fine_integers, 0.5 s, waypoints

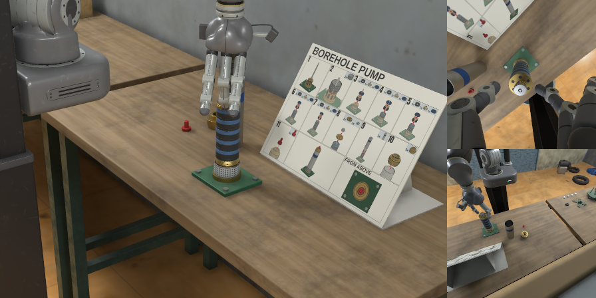R 390 -182 217, 0 0 -100, -73 -69 0, 71, tips 0 -56 176, 30 124 157, 0 38 178, -30 119 162. Base. Camera -523 -1358 806, 55 71 -44, 80 -60 2
39016,-18227,21723,-28861,12396,4,7060,0,-5572,17637,3034,12441,15731,0,3818,17825,-3034,11917,16180,0,0,0

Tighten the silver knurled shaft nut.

39156,-18296,21918,-31402,1097,8,3954,0,-3565,17641,3034,12473,15707,0,2605,17825,-3034,12459,15645,-15,0,-3
